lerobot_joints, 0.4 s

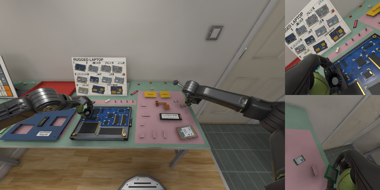R joints 82 48 -92 95 -132 91 -76, 549 -314 835, 0 0 -100, 59 -81 0, 20, tips 17 23 107, 17 70 108, 6 45 64, -10 42 58, -22 41 52. L joints 81 79 -81 129 59 -68 55, 430 302 905, 0 0 -100, -100 0 0, 40, tips 14 -21 125, 25 -75 125, 6 -76 125, -10 -43 56, -22 -42 51. Torso joints 347. Base. Head 0 42. Camera 106 0 1322, 74 0 -67, 0 -100 0
{"right_j1.pos": 81.8, "right_j2.pos": 47.8, "right_j3.pos": -92.1, "right_j4.pos": 95.3, "right_j5.pos": -132.4, "right_j6.pos": 91.1, "right_j7.pos": -76.3, "right_grip.pos": 20, "right_thumb_x.pos": 16.8, "right_thumb_y.pos": 22.8, "right_thumb_z.pos": 106.5, "right_index_x.pos": 17.2, "right_index_y.pos": 70.2, "right_index_z.pos": 107.6, "right_middle_x.pos": 6.2, "right_middle_y.pos": 44.8, "right_middle_z.pos": 63.9, "right_ring_x.pos": -9.7, "right_ring_y.pos": 41.6, "right_ring_z.pos": 57.6, "right_little_x.pos": -21.8, "right_little_y.pos": 41.4, "right_little_z.pos": 52.4, "left_j1.pos": 81.0, "left_j2.pos": 78.9, "left_j3.pos": -80.9, "left_j4.pos": 128.7, "left_j5.pos": 59.3, "left_j6.pos": -68.5, "left_j7.pos": 55.2, "left_grip.pos": 41, "left_thumb_x.pos": 14.2, "left_thumb_y.pos": -20.7, "left_thumb_z.pos": 124.5, "left_index_x.pos": 24.7, "left_index_y.pos": -74.7, "left_index_z.pos": 125.3, "left_middle_x.pos": 6.3, "left_middle_y.pos": -76.1, "left_middle_z.pos": 124.9, "left_ring_x.pos": -9.9, "left_ring_y.pos": -42.9, "left_ring_z.pos": 56.2, "left_little_x.pos": -21.8, "left_little_y.pos": -41.6, "left_little_z.pos": 50.8, "t1.pos": 346.9, "forward.pos": 0.0, "left.pos": 0.0, "turn_left.pos": 0.0, "pan.pos": 0.0, "tilt.pos": 42.1}

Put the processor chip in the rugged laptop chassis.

{"right_j1.pos": 81.9, "right_j2.pos": 47.4, "right_j3.pos": -92.2, "right_j4.pos": 95.4, "right_j5.pos": -132.4, "right_j6.pos": 91.6, "right_j7.pos": -76.0, "right_grip.pos": 4, "right_thumb_x.pos": 16.8, "right_thumb_y.pos": 26.4, "right_thumb_z.pos": 105.3, "right_index_x.pos": 17.9, "right_index_y.pos": 65.5, "right_index_z.pos": 106.1, "right_middle_x.pos": 6.2, "right_middle_y.pos": 44.9, "right_middle_z.pos": 64.0, "right_ring_x.pos": -9.7, "right_ring_y.pos": 41.7, "right_ring_z.pos": 57.3, "right_little_x.pos": -21.5, "right_little_y.pos": 41.5, "right_little_z.pos": 52.5, "left_j1.pos": 80.8, "left_j2.pos": 79.4, "left_j3.pos": -81.0, "left_j4.pos": 128.5, "left_j5.pos": 59.4, "left_j6.pos": -67.7, "left_j7.pos": 54.8, "left_grip.pos": 26, "left_thumb_x.pos": 20.2, "left_thumb_y.pos": -64.5, "left_thumb_z.pos": 105.7, "left_index_x.pos": 22.0, "left_index_y.pos": -53.5, "left_index_z.pos": 120.0, "left_middle_x.pos": 5.6, "left_middle_y.pos": -56.6, "left_middle_z.pos": 118.3, "left_ring_x.pos": -10.0, "left_ring_y.pos": -43.2, "left_ring_z.pos": 56.1, "left_little_x.pos": -21.5, "left_little_y.pos": -41.6, "left_little_z.pos": 50.7, "t1.pos": 346.9, "forward.pos": 0.0, "left.pos": 26.1, "turn_left.pos": -0.1, "pan.pos": 0.0, "tilt.pos": 42.1}
